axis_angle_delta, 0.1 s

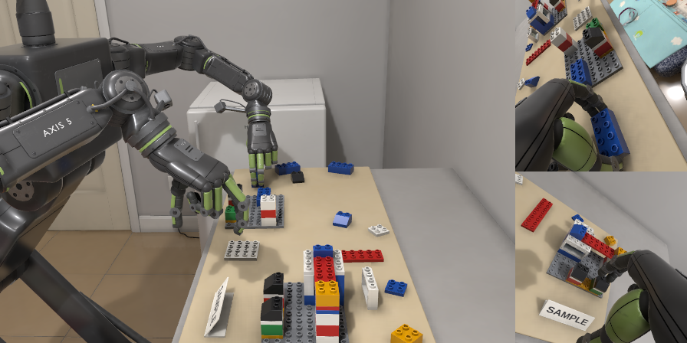R 447 -250 973, 0 1 -100, 100 1 0, 84, tips 14 -3 124, 23 96 126, 6 96 126, -10 40 66, -22 39 59. L 399 279 834, 0 0 -100, -26 97 0, 59, tips 15 -7 125, 24 -81 126, 7 -82 125, -10 -40 65, -21 -39 58. Base. Camera 680 -878 1312, -22 91 -36, 98 22 -5

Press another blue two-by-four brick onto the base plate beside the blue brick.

right position: 0.0 0.0 0.0; rotation: 1.00 0.03 0.07 0.1; gripper: 8.4; thumb: 0.0 0.0 0.0; index: 0.0 0.0 0.0; middle: 0.0 0.0 0.0; ring: 0.0 0.0 0.0; little: 0.1 0.0 0.0
left position: 0.4 -0.6 1.0; gripper: 4.3; thumb: 0.1 -2.7 -0.3; index: -0.1 1.4 -0.2; middle: -0.1 1.2 -0.3; ring: 0.0 0.0 -0.3; little: 0.0 0.0 -0.2
base: 0.0 0.0 0.0
